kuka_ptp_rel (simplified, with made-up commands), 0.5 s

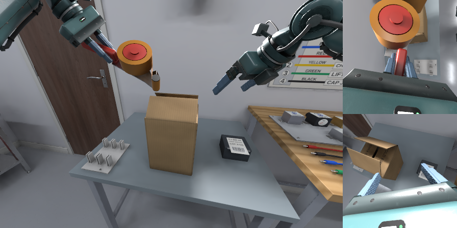R joints 111 37 -73 94 -89 80 27, 535 -93 382, 54 38 -75, 56 -83 -2, 110. L joints 125 48 -79 62 -69 99 -87, 528 307 473, 43 -43 -80, -78 26 -56, 22. Torso joints 242. Base. Head 11 26. Camera 120 18 481, 88 18 -44, 20 -98 0

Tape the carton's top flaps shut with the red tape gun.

R: PTP_REL {A1 -2.82, A2 -17.43, A3 0.76, A4 -17.54, A5 2.80, A6 -3.64, A7 -15.17}
L: PTP_REL {A1 -0.11, A2 1.82, A3 2.35, A4 0.89, A5 -6.71, A6 -6.91, A7 -22.30}
L: GRIP(0.0)
